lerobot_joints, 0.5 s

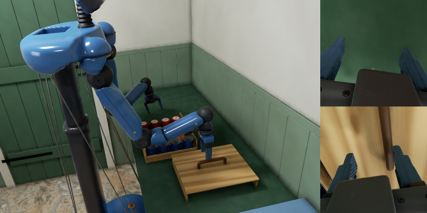R joints 1 18 95 0 -113 -6, 536 -225 127, 1 0 -100, 8 -100 0, 60. L joints 47 -7 115 8 -99 -130, 339 445 75, 21 2 -98, -97 -8 -21, 90. Torso joints 729. Base. Camera 231 -1323 955, 7 90 -44, 99 -12 -8
{"right_j1.pos": 1.2, "right_j2.pos": 18.2, "right_j3.pos": 94.9, "right_j4.pos": 0.1, "right_j5.pos": -112.8, "right_j6.pos": -5.6, "right_grip.pos": 64, "left_j1.pos": 46.7, "left_j2.pos": -6.6, "left_j3.pos": 114.9, "left_j4.pos": 8.0, "left_j5.pos": -98.8, "left_j6.pos": -129.8, "left_grip.pos": 95, "t1.pos": 728.6, "forward.pos": 0.0, "left.pos": 0.0, "turn_left.pos": 0.0}

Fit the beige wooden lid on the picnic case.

{"right_j1.pos": 4.1, "right_j2.pos": 21.8, "right_j3.pos": 86.8, "right_j4.pos": 0.2, "right_j5.pos": -108.5, "right_j6.pos": -8.3, "right_grip.pos": 58, "left_j1.pos": 46.7, "left_j2.pos": -6.6, "left_j3.pos": 114.9, "left_j4.pos": 8.0, "left_j5.pos": -98.8, "left_j6.pos": -129.8, "left_grip.pos": 95, "t1.pos": 728.6, "forward.pos": 0.0, "left.pos": 0.0, "turn_left.pos": 0.0}
